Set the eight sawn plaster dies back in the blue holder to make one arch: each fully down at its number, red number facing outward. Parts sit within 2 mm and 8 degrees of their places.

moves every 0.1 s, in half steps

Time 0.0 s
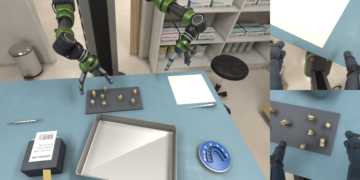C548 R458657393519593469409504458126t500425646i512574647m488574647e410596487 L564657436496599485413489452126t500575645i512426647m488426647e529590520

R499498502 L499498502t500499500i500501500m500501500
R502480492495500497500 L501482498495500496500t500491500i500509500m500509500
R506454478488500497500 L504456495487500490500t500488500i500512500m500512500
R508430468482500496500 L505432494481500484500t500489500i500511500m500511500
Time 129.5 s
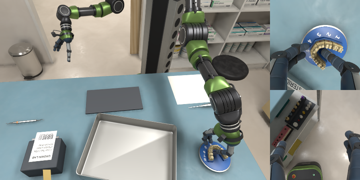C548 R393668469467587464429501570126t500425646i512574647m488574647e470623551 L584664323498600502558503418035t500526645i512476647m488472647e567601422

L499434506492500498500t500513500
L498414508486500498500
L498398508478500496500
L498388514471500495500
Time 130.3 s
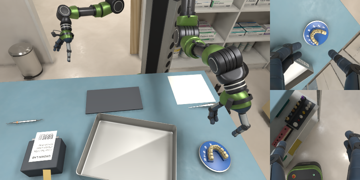C548 R393668469467587464429501570126t500425646i512574647m488574647e470623551 L583633330504596474558476422059t500539645i512462647m488463646e565613439

L486484595480502495500
L490510579486502498500
L493522557489500499500
L496520531
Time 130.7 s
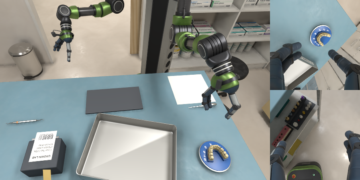C548 R393668469467587464429501570126t500425646i512574647m488574647e470623551 L581632344505593464557467424059t500539645i512462647m488463646e563620457

hold
hold
L499500502
hold
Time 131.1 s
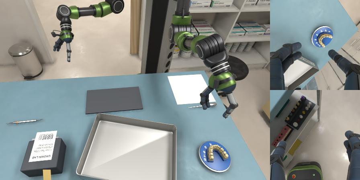C548 R393668469467587464429501570126t500425646i512574647m488574647e470623551 L581634345505593463557467425059t500539645i512462647m488463646e563621459

hold
L501498503
hold
hold
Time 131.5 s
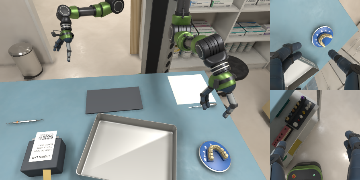C548 R393668469467587464429501570126t500425646i512574647m488574647e470623551 L581634346505593463557467425059t500539645i512462647m488463646e563621459

hold
hold
hold
hold
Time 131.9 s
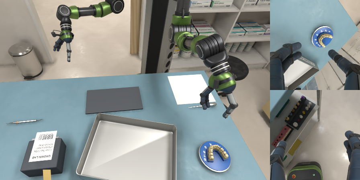C548 R393668469467587464429501570126t500425646i512574647m488574647e470623551 L581634345505593463557467425059t500539645i512462647m488463646e563621459

done
